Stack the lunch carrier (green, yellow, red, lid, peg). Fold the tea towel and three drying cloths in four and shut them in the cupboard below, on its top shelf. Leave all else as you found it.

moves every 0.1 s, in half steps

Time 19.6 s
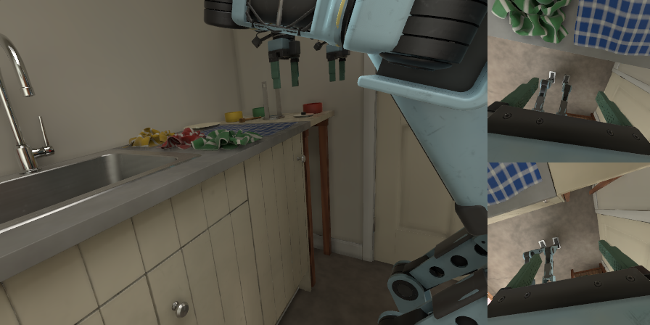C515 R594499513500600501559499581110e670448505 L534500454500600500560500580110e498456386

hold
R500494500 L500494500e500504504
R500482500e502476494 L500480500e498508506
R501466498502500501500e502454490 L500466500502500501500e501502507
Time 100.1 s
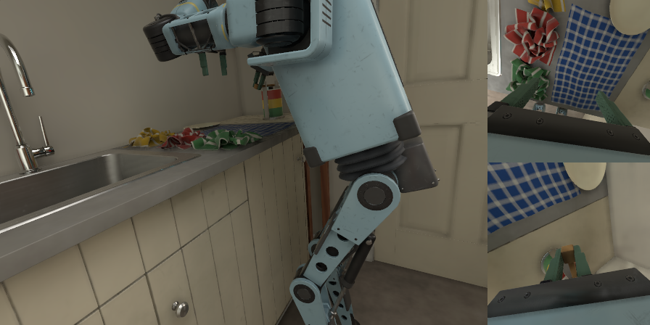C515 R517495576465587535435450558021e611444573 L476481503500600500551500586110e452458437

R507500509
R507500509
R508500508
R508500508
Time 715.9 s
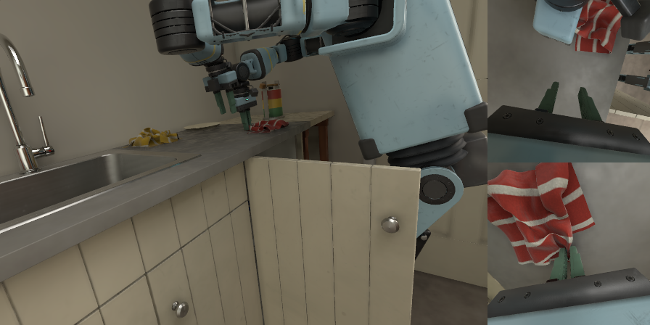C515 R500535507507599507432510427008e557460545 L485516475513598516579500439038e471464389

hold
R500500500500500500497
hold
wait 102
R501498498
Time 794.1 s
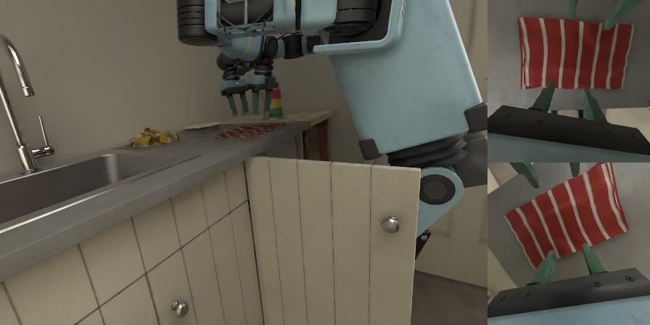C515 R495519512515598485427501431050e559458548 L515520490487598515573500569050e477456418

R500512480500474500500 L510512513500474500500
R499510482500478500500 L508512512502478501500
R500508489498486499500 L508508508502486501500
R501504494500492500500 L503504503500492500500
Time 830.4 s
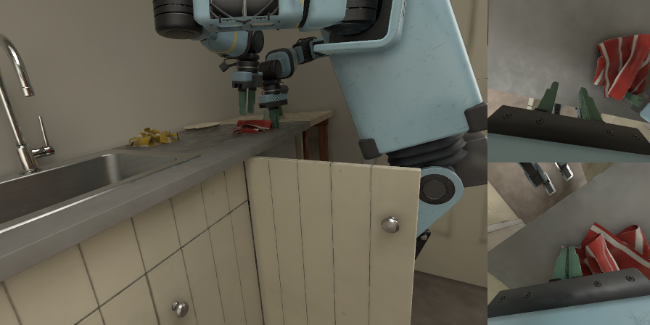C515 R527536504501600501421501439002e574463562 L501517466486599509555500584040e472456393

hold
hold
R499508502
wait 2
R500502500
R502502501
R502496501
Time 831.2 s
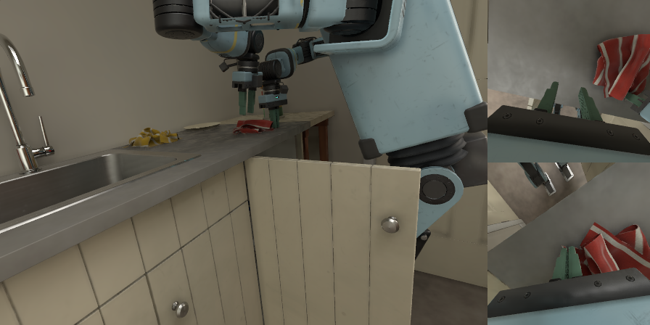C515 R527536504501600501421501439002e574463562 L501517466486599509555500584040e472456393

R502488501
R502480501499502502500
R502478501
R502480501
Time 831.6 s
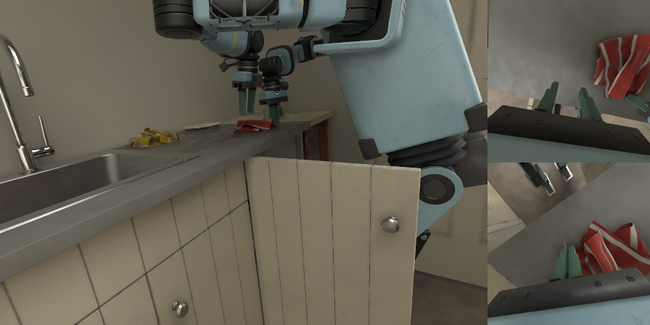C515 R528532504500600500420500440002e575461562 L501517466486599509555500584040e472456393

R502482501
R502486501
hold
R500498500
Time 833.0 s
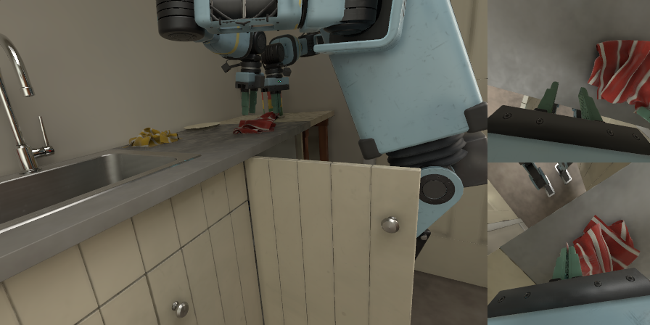C515 R530521506497600498422496437002e580456565 L503518469485599508549500587040e472456397

R511462509497494503500e526478511 L510504513500492500500
R516464513496494505500e535480515 L512504514500492500500
R519466517496494505500e542486520 L513504516500492500500
R523468518496494505500e542490518 L514506517500492500500
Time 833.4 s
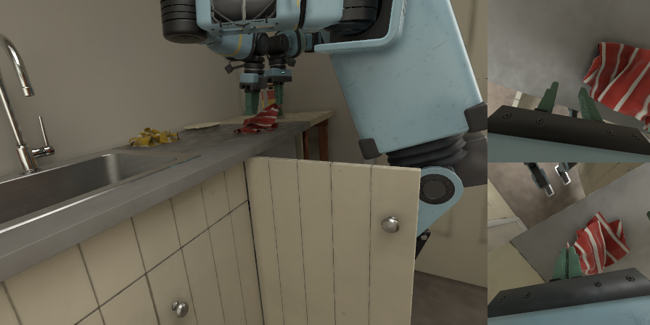C515 R534513509494600495425492434002e588452569 L505519472485599507543500590040e473456402

R522466520495494507500e549490519 L514504519500492500500
R522470520493494506500 L514502519500492500500
R524478521494494504500 L514504517500490500500
R525492524496496505500 L516504518500490500500
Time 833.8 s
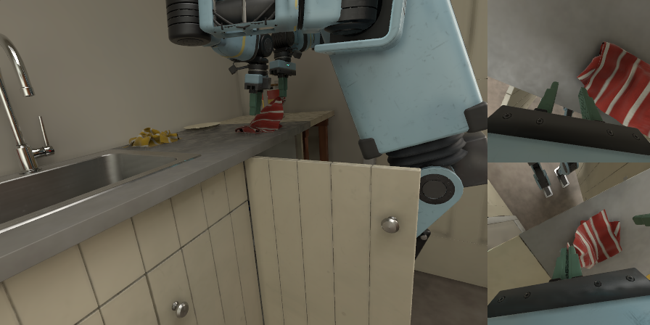C515 R539507514490599490429486431002e598451572 L508520476484599506537501593040e474457408

R526506526496496505500 L514504519500490500500
R526516526496494505500 L514504519500492500500
R526520526496494505500 L514504517500492500500
R524520525497496503500 L513504516500492500500
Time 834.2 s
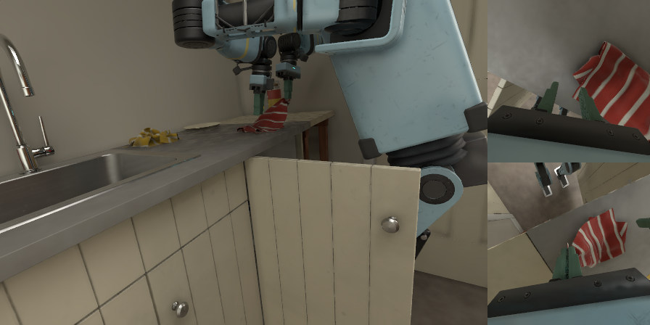C515 R544510519488598487432482429002e610455576 L511520479484599505532501595040e475458414

R521518522497496503500 L512504514500492500500
R515514515497498503500 L507502509
R508508508 L504500506500498500500
hold
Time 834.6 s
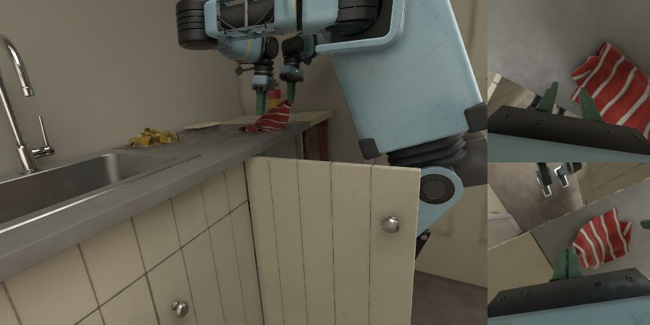C515 R547513523486598485433479429002e617458577 L513521482483599504528501596040e477458417

R500500500
hold
hold
L504502502501502498500
L507506503501506498500
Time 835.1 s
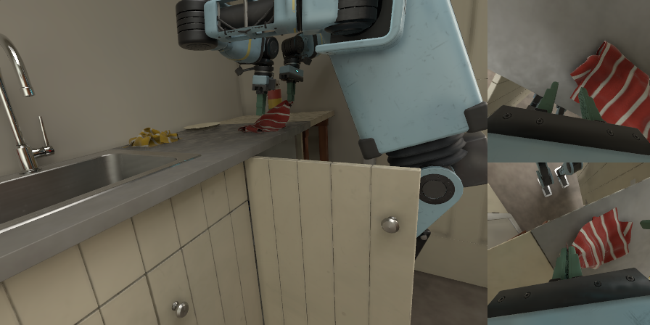C515 R548513523486598485433479429002e617458577 L513521482484599504528500596040e477458417

R499500497501498498500 L516512509499514497500
R498498495 L524516515496522494500
R496498494503498499500 L531520520495526491500
R496498494503498499500 L535522519497528492500e511512526
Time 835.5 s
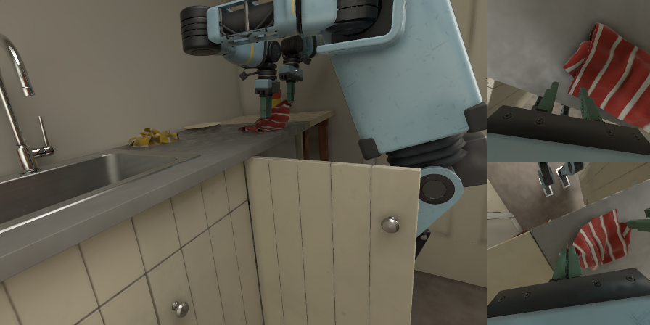C515 R547513521487598486434481427002e615457577 L519525485490599504544501590040e478461421

R496498494 L533522519497528492500e511510524
R496498494501500498500 L530522517497524492500
R498498495501498498500 L522522514498516495500
R500500496 L515522506499510497500
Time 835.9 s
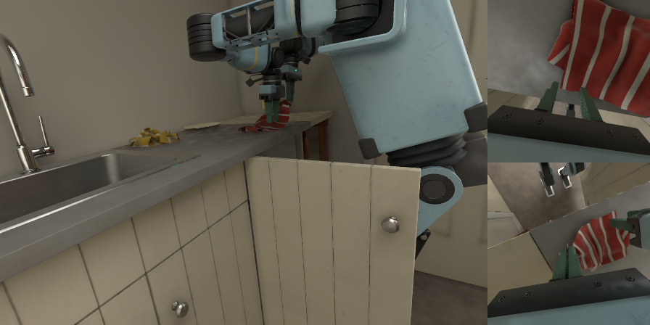C515 R546513520489598487434483427002e612457576 L525530488495600503558500582040e480464426

R500500496 L509518504
R500500496 L507520503
R499500497500498500500 L506520502
R499500497 L506518502
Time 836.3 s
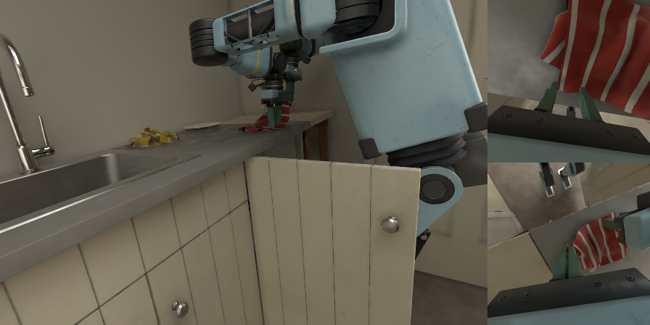C515 R546512520489598487435483426002e612457576 L526534489495600503559500581040e481467427

R499500497 L506518502
R499500497 L506516502
L504510502
L502506501
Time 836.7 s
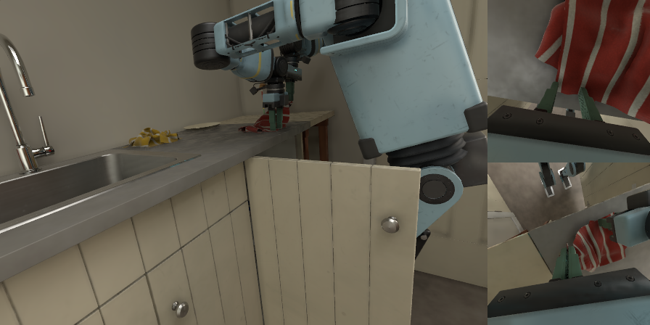C515 R546512519489598487435483426002e611457576 L527537489495600504559500581040e482469428

hold
R498500499500498500500
hold
R500500500
hold
L501498498
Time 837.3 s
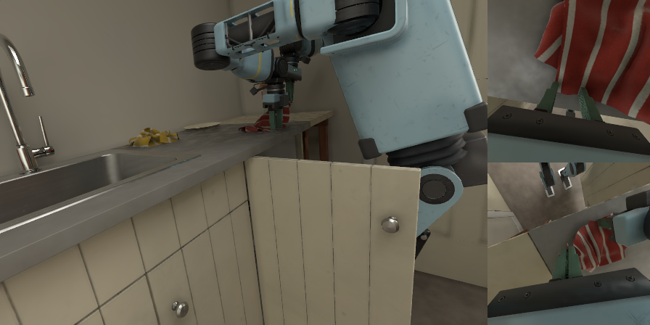C515 R546513519489598486436483425002e611457576 L527537489495600504559500581040e482469428

L504496495
L505496493
L504498495
L502502496
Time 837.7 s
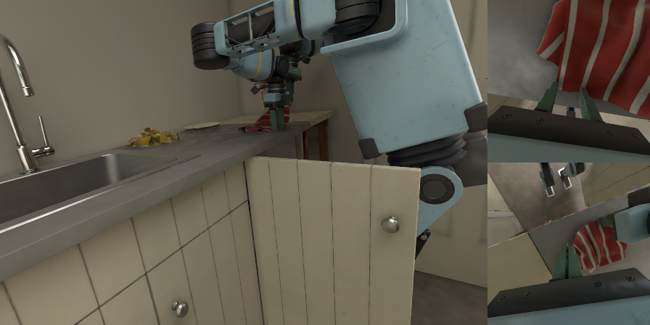C515 R546513519489598486436483425002e611457576 L528536488495600504559500581040e482469428

L501506498
hold
hold
hold
L500502500
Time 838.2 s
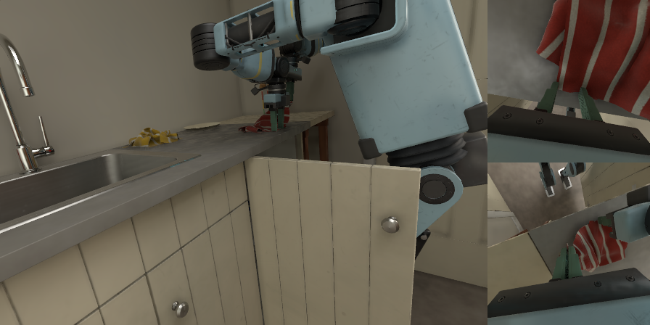C515 R546512519489598486436483426002e611457576 L528537488495600504559500581040e482469428

L500504500
L499506502
L499508502
L500508500
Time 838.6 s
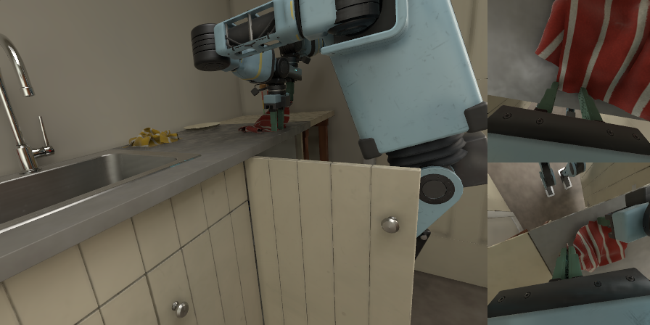C515 R546512519489598486436483425002e611457576 L528538488495600504559500581040e482470428

hold
L500508500500500500492
L502508501
L502508501497500501494
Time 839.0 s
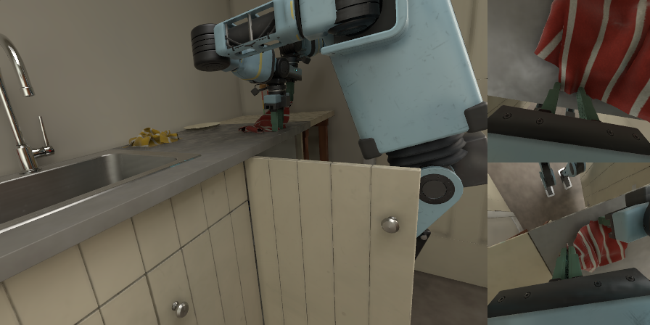C515 R546513519489598486436483426002e611457576 L528538489495600505559499581032e482470428

L503508503
L503506503498500499494
hold
L502508501500500500495
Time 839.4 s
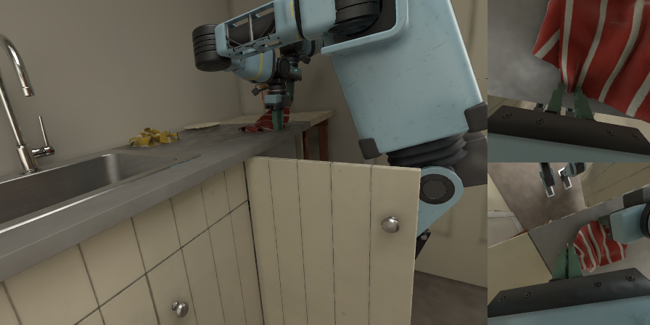C515 R546513519489598486436483426002e611457576 L529538489495600504559500581021e482470429

L504506502
L504506502497500501494
L503508503
L503506503498500499497
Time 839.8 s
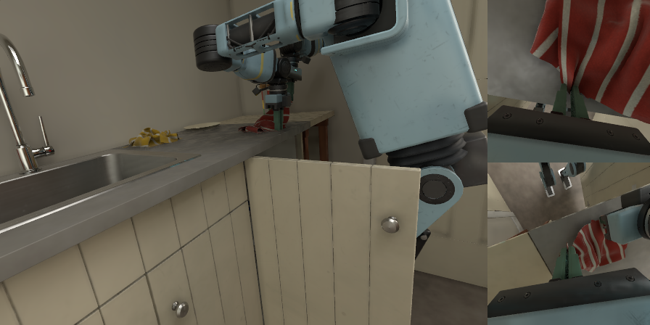C515 R546513519489598486436483425002e611457576 L530538490495600504559500581009e483470430

L503506503
L503508503500500500495
L503508503
L504506502
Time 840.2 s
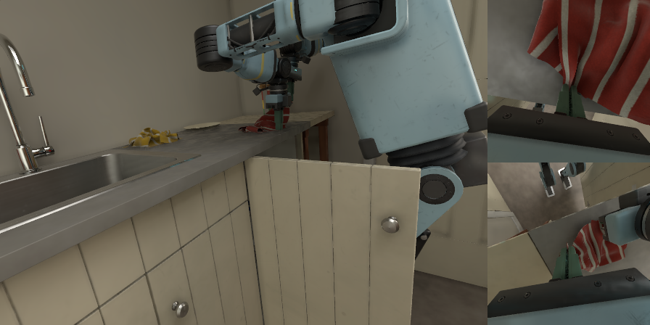C515 R546512519489598486436483425002e611457576 L530538491495600504559500581002e483470430

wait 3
L500502500
hold
L499496497
L499488497
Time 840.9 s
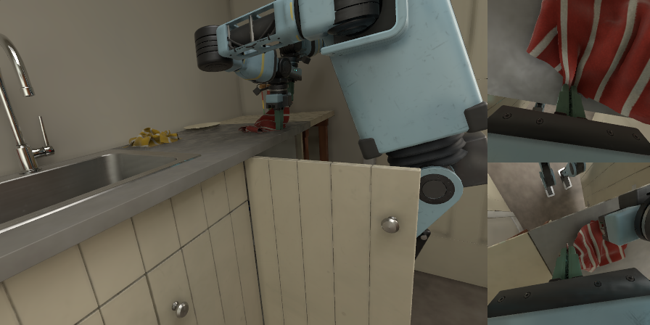C515 R546513519489598486436483426002e611457576 L530537491495600504559500581002e483470431

L497482497
L497480497
L496480498
L496480498
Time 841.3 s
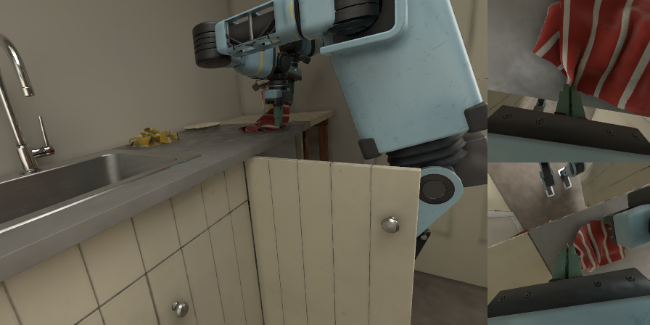C515 R546512519489598486436483425002e611457576 L530533490495600504559500581002e483468430

L497480497
L499484497
L498490499
L498494499
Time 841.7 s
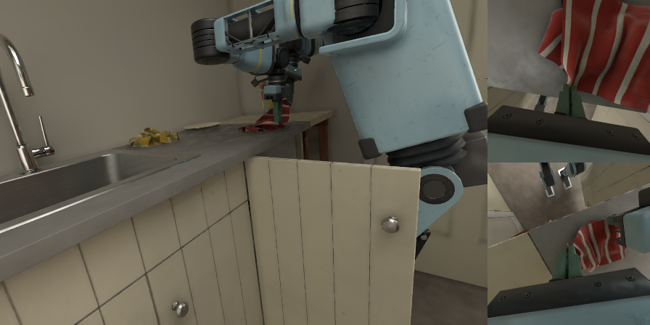C515 R546512519489598486436483426002e611457576 L529530490495600504559500581002e482466429

L500496500
hold
hold
hold
R500498500 L498496499
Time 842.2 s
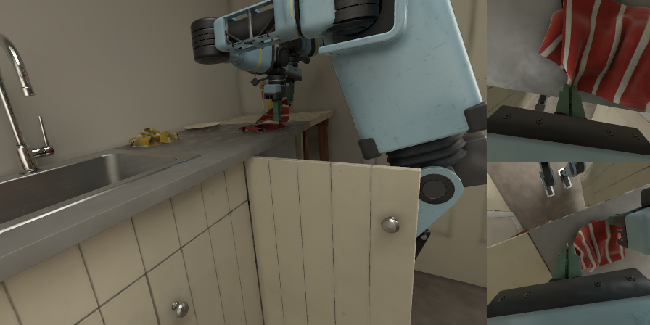C515 R546512519489598486436483426002e611457576 L529529490495600504559500581002e482466429

R498494499502500501500 L495486496501500498500
R494486498503498499500 L488470493502500496500
R493478495503496497500 L481454488502500494500
R492474494503494497500 L478444484503500493500
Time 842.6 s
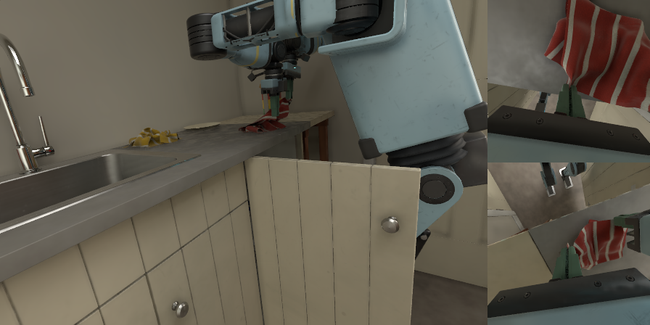C515 R545510519490599488436484424002e609455575 L527523488497600505559497581002e480463425

R492472494503494497500 L477438483501500492500e483468462
R491472496503494497500 L476436485501500492500
R491470496503494497500 L476434485503500493500
R492468494503494497500 L477436483503500493500
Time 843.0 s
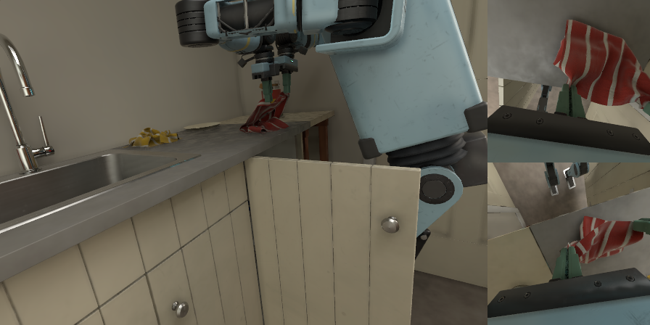C515 R543503517493599490440488421002e605451574 L521509485503600507558492581002e477457417

R490462493503496497500 L477434483501500494500
R489454491502496496500 L479434482498500495500
R488444488e479466487 L482434481
R487436486499500497500e478460484 L484432480499500497500
